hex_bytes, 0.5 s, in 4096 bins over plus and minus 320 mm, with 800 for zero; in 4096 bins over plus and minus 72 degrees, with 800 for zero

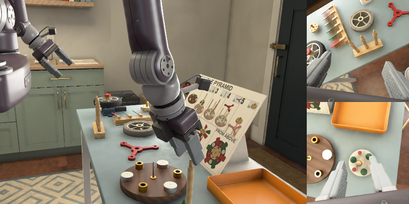R 83 264 569, 38 88 29, 61 0 -79, 42. L -367 170 1166, 66 73 17, -19 38 -90, 94. Base. Camera 459, 1 26 97, 100 -2 0

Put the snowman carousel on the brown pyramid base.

7DA8038508008008008DD800800800800800800000800800800
